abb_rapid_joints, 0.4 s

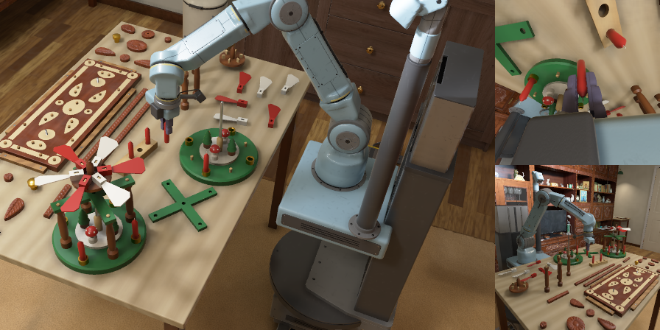R joints -7 29 28 97 -34 67 -38, 513 230 110, 1 0 -100, 86 -50 1, 12. Torso joints 372. Base. Camera -42 1327 1163, 20 -69 -69, -93 -35 8
MoveAbsJ [-7.3,28.7,27.8,97.2,-33.9,67.4,-37.6], vmax, fine, tool0;
g_MoveTo 12.2;
Set_torso [371.9];
Set_base [0.0,0.0,0.0];

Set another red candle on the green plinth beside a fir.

MoveAbsJ [-0.7,22.4,28.5,109.7,-29.5,59.5,-39.8], vmax, fine, tool0;
g_MoveTo 0.0;
